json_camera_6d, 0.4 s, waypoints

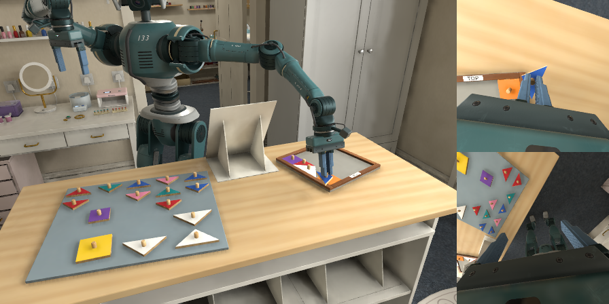R -511 -274 1057, 4 89 45, -86 -20 47, 110. L 316 63 1031, 12 97 20, -95 17 -25, 11. Base. Camera 613, -4 -89 -45
{"right": {"position": [-0.511, -0.274, 1.057], "rotation": [-0.507, 0.402, -0.763, -0.861, -0.198, 0.468], "gripper": 0.110}, "left": {"position": [0.316, 0.063, 1.031], "rotation": [0.279, 0.162, -0.947, -0.953, 0.170, -0.252], "gripper": 0.011}, "base": [0.000, 0.000, 0.000]}

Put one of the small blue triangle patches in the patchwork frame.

{"right": {"position": [-0.510, -0.274, 1.057], "rotation": [-0.507, 0.401, -0.763, -0.861, -0.198, 0.468], "gripper": 0.110}, "left": {"position": [0.333, 0.032, 1.116], "rotation": [-0.019, 0.203, -0.979, -0.999, 0.025, 0.025], "gripper": 0.000}, "base": [0.000, 0.000, 0.000]}
